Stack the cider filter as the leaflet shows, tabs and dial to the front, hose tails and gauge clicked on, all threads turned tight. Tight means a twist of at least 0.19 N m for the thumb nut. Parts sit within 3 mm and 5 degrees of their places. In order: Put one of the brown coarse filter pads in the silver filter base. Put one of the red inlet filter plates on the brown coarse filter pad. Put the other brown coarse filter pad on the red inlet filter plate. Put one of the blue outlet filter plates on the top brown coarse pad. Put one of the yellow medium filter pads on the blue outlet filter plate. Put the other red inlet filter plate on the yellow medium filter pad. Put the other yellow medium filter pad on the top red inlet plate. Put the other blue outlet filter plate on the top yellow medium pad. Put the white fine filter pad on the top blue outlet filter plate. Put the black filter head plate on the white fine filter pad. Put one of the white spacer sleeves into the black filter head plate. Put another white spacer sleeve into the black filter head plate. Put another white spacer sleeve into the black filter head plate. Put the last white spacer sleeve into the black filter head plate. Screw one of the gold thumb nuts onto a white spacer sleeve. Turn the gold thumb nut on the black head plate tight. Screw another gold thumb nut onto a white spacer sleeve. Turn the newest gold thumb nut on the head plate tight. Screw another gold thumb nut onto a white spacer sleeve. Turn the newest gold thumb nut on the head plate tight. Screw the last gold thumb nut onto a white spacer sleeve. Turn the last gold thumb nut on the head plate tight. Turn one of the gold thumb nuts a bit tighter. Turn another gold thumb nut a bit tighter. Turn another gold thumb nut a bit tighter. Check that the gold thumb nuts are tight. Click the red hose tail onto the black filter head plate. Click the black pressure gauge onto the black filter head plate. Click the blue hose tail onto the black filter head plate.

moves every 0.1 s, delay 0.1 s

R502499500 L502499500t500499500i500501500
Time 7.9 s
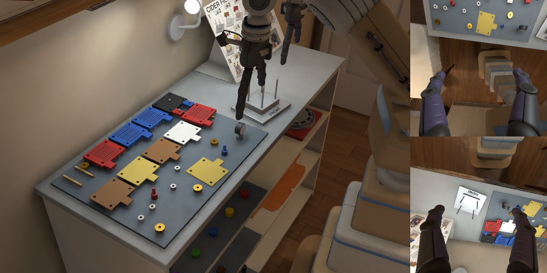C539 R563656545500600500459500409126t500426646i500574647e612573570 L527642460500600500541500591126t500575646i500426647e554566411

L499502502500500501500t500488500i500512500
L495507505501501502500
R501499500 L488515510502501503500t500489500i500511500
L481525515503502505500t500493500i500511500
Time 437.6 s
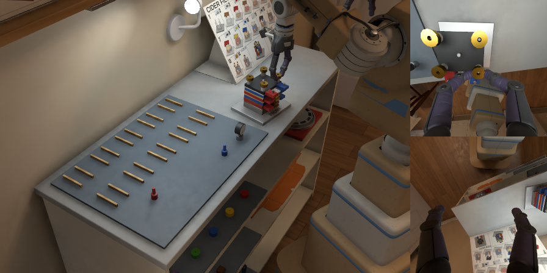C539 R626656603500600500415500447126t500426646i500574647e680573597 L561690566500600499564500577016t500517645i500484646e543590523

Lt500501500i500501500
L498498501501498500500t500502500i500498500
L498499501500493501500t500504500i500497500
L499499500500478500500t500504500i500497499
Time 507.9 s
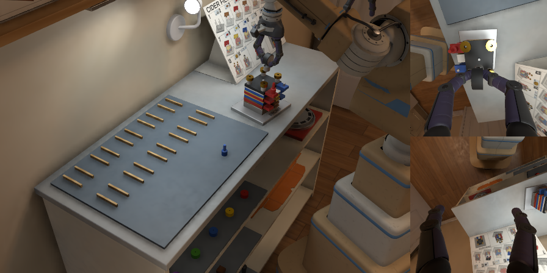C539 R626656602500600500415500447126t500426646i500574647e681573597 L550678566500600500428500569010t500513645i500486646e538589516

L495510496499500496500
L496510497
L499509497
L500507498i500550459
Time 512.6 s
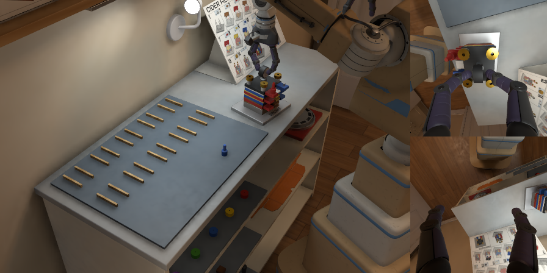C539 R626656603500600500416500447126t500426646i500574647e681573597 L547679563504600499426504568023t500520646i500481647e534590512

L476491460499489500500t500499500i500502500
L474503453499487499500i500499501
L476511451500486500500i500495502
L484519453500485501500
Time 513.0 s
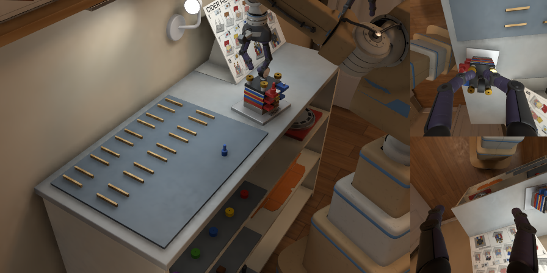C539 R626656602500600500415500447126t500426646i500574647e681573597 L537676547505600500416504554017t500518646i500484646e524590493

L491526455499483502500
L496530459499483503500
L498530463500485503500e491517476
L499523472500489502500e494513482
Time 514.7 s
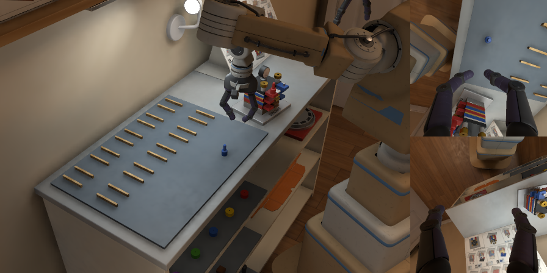C539 R616656590500600500415500447126t500426646i500574647e669573584 L521695509500600501403500523019t500518646i500483647e505602462

B491529500
B495515500
L504497501499500501500
hold
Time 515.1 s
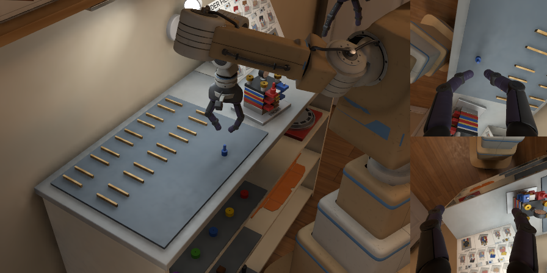C539 R609656583500600500415501447126t500426646i500574647e665573578 L515695501501600501403500523019t500518646i500483647e500601457

hold
hold
hold
hold
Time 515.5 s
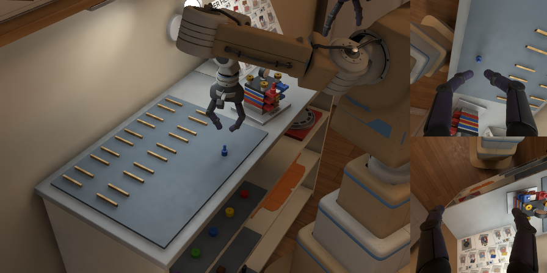C539 R610656583500600500415500447126t500426646i500574647e664573577 L515695502500600500403500523019t500518646i500483647e500602456

hold
hold
L501499500
L501499499
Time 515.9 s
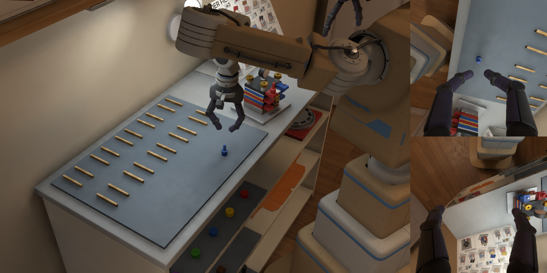C539 R610656583500600500415500447126t500426646i500574647e664573578 L515695502500600500403500523019t500518646i500483647e500601456

L501502499
L501508499
L501518499
L501528498e497521507
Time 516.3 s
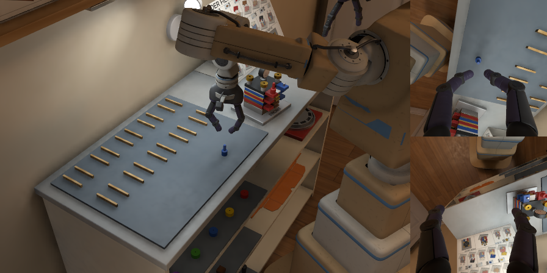C539 R610656583500600500415500447126t500426646i500574647e664573578 L515698502500600500403500523019t500518646i500483647e499604457

L502530498e497525506
L501526498e498520505
L501518499e499517503
L502511500e499512502
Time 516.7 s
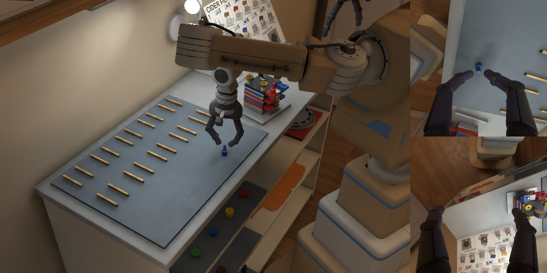C539 R610656583500600500415500447126t500426646i500574647e664573578 L515709501500600499403500523019t500518646i500483647e498611459

L502505499e500508501
hold
hold
Lt500498500i500503500
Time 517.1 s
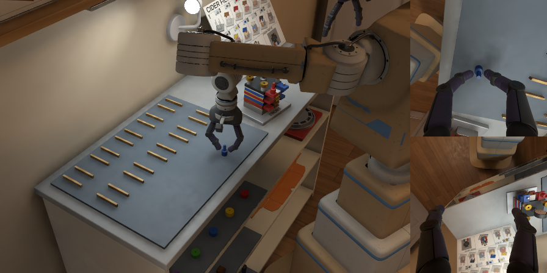C539 R610656583500600500415500447126t500426646i500574647e664573578 L515713501500600500403500523019t500518646i500483647e498615459

Lt500496501i500506500
hold
Lt500495500i500506500
Lt500494500i500506500
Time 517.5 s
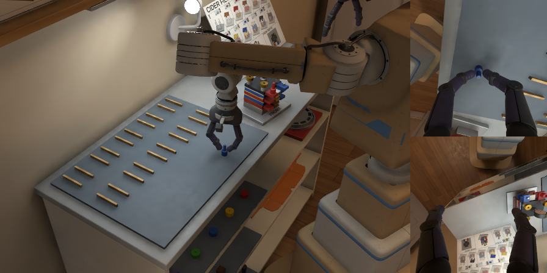C539 R610656583500600500415500447126t500426646i500574647e664573577 L515713501500600500403500523012t500515647i500487647e498615459

Lt500494500i500506500
Lt500498499i500503499
Lt500494497i500510495
Lt500489494i500517491
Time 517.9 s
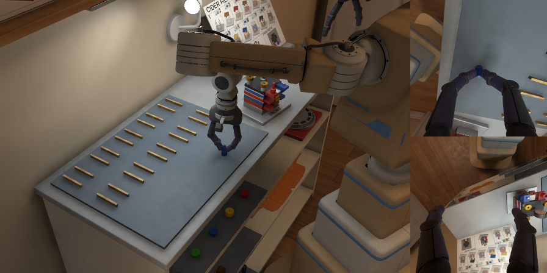C539 R610656583500600500415500447126t500426646i500574647e664573577 L515713501500600500403500523005t500512647i500490648e498615459

Lt500487493i500520489
Li500519490
Lt500487494i500520490
hold
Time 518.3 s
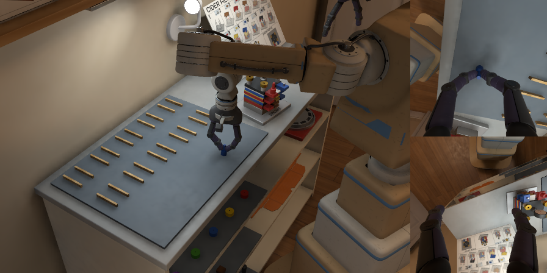C539 R610656583500600500415500447126t500426646i500574647e664573577 L515713501500600500403500523003t500511645i500491646e498615459

hold
L501492500
L501484500
L501471500
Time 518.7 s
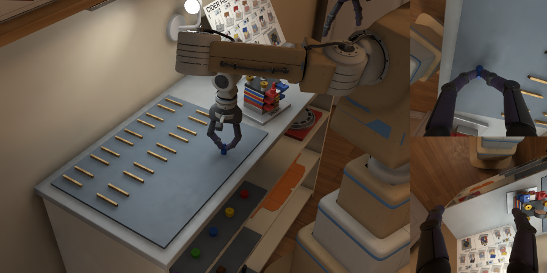C539 R610656583500600500415500447126t500426646i500574647e664573577 L515711501500600500403500523003t500511645i500492646e498614459

L502459501
L507452506500497500500e504474501
L513452513500492500500e508465512
L520458523499480500500e512462526
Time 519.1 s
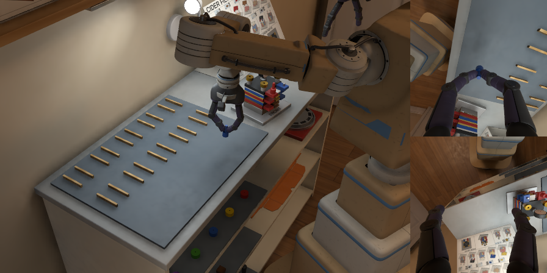C539 R610656583500600500415500447126t500426646i500574647e664573577 L516694503500600501402500520003t500511645i500492646e499606456

L526465531499468499500e516468537
L530471536499463499500e518476541
L532476538500463500500e522478543
L534483541500467500500e526480545
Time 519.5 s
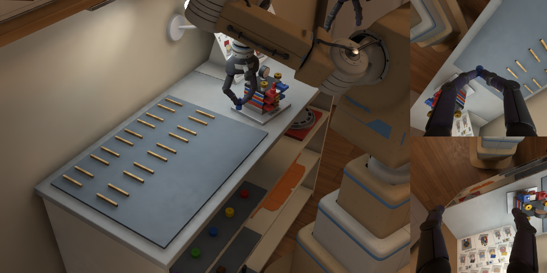C539 R610656583500600500415500447126t500426646i500574647e664573577 L529678519499600500406499467002t500511645i500492646e508589474

L534490541500473499500e526490544
L532496538500475499500e524499540
L529499534501477500500
L520500525501484500500
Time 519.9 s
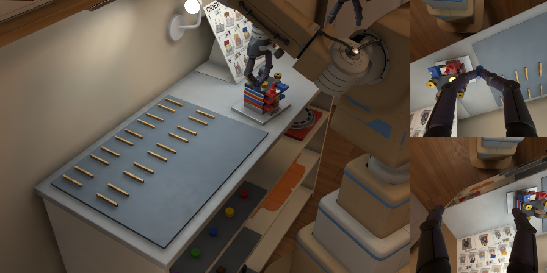C539 R610656583500600500415500447126t500426646i500574647e664573577 L541676535500600499423499437002t500511645i500492646e516587488

L512500514501491500500
L506499506501496500500
hold
hold
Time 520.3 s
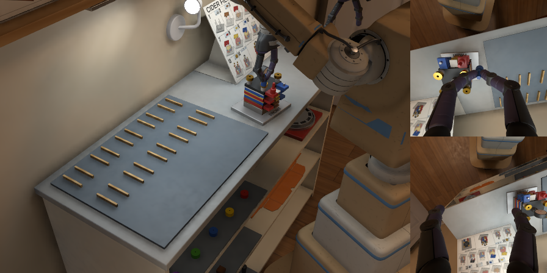C539 R610656583500600500415500447126t500426646i500574647e664573577 L546677541500600499431499427002t500511645i500492646e522588496

hold
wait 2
L500499498
hold
hold
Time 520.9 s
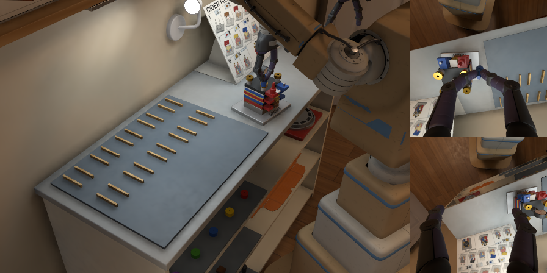C539 R610656583500600500415500447126t500426646i500574647e664573577 L545677540500600500431500428002t500511645i500492646e521588496

hold
B501496500
B504484500
B508470500
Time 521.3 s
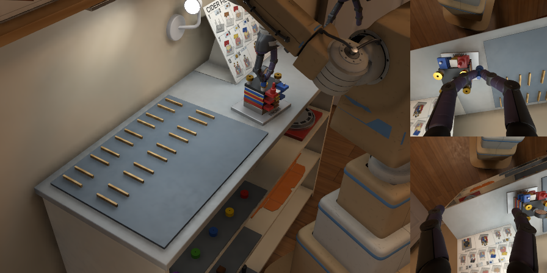C539 R610656584501600500415501447126t500426646i500574647e665573578 L546677541500600500431500428002t500511645i500492646e522588496

B512459499
B513454499
B512457499
B509467500
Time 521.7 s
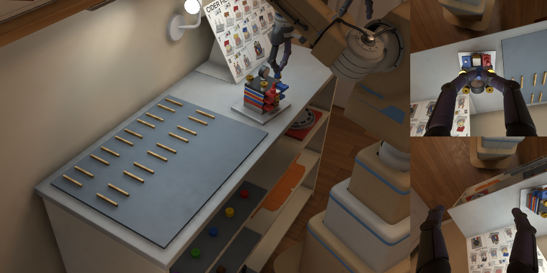C539 R624656599500600500415500447126t500426646i500574647e677573591 L559677556499600499431499428002t500511645i500492646e534588509

B505482500
hold
hold
hold
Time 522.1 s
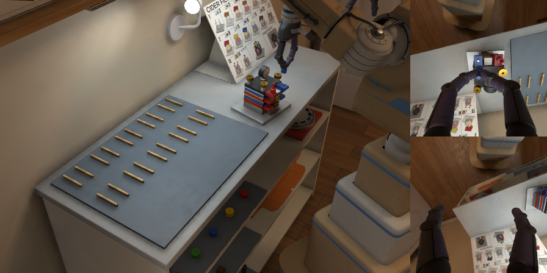C539 R628656603500600500415500447126t500426646i500574647e682573597 L563677560500600500431500428002t500511645i500492646e539588515

hold
hold
hold
hold
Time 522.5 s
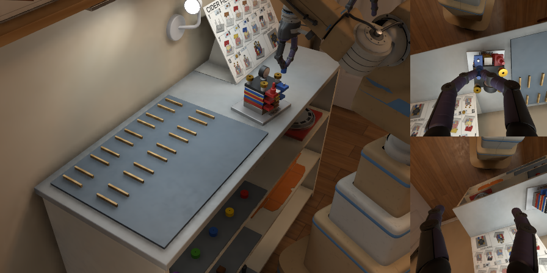C539 R628656603500600500415500447126t500426646i500574647e682573597 L564677561500600500431500428002t500511645i500492646e539588516

L501502498501500499500
L502506498502500499500
L503510497504500498500
L504513496505500497500
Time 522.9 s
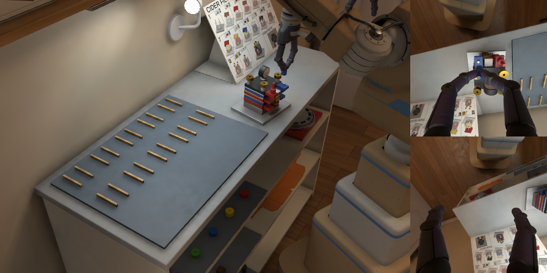C539 R628656603500600500415500447126t500426646i500574647e682573597 L564679560501600502431502428002t500511645i500492646e538589515

L503513496
L501511498
L501508499
L501506499
